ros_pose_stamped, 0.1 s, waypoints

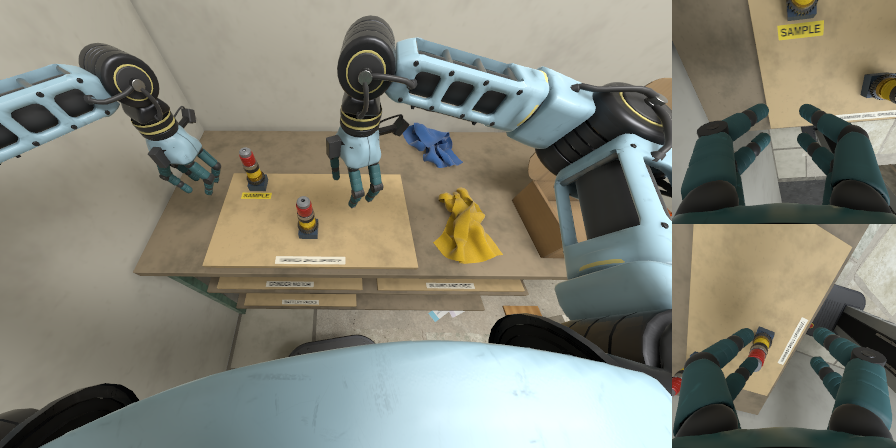R 420 -89 242, 0 2 -100, -96 -26 -1, 61, tips 18 -39 131, 19 38 131, -19 39 131, -19 -39 131. L 509 240 206, 0 0 -100, -26 -97 0, 31, tips 19 23 131, 19 -24 131, -19 -24 131, -19 24 131. Base. Camera 122 -11 587, 52 -8 -85, -15 -99 0
right_pose: {position: {x: 0.4205, y: -0.0890, z: 0.2424}, orientation: {x: -0.794, y: 0.607, z: 0.005, w: 0.007}}
right_gripper: {position: 0.0613}
right_thumb: {thumb_x: 0.0185, thumb_y: -0.0390, thumb_z: 0.1310}
right_index: {index_x: 0.0186, index_y: 0.0384, index_z: 0.1311}
right_middle: {middle_x: -0.0186, middle_y: 0.0388, middle_z: 0.1312}
right_ring: {ring_x: -0.0186, ring_y: -0.0385, ring_z: 0.1311}
left_pose: {position: {x: 0.5093, y: 0.2398, z: 0.2060}, orientation: {x: 0.991, y: -0.132, z: -0.001, w: 0.001}}
left_gripper: {position: 0.0310}
left_thumb: {thumb_x: 0.0186, thumb_y: 0.0234, thumb_z: 0.1310}
left_index: {index_x: 0.0186, index_y: -0.0238, index_z: 0.1313}
left_middle: {middle_x: -0.0186, middle_y: -0.0235, middle_z: 0.1309}
left_ring: {ring_x: -0.0186, ring_y: 0.0236, ring_z: 0.1312}
base: {forward: 0.0000, left: 0.0000, turn_left: 0.000}

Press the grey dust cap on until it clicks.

right_pose: {position: {x: 0.4181, y: -0.0926, z: 0.2440}, orientation: {x: -0.791, y: 0.611, z: 0.002, w: 0.000}}
right_gripper: {position: 0.0623}
right_thumb: {thumb_x: 0.0184, thumb_y: -0.0395, thumb_z: 0.1309}
right_index: {index_x: 0.0186, index_y: 0.0398, index_z: 0.1306}
right_middle: {middle_x: -0.0186, middle_y: 0.0389, middle_z: 0.1312}
right_ring: {ring_x: -0.0186, ring_y: -0.0387, ring_z: 0.1311}
left_pose: {position: {x: 0.5093, y: 0.2402, z: 0.2057}, orientation: {x: 0.992, y: -0.127, z: 0.003, w: 0.001}}
left_gripper: {position: 0.0311}
left_thumb: {thumb_x: 0.0186, thumb_y: 0.0235, thumb_z: 0.1309}
left_index: {index_x: 0.0186, index_y: -0.0239, index_z: 0.1312}
left_middle: {middle_x: -0.0186, middle_y: -0.0236, middle_z: 0.1308}
left_ring: {ring_x: -0.0186, ring_y: 0.0236, ring_z: 0.1311}
base: {forward: 0.0000, left: 0.0003, turn_left: 0.000}
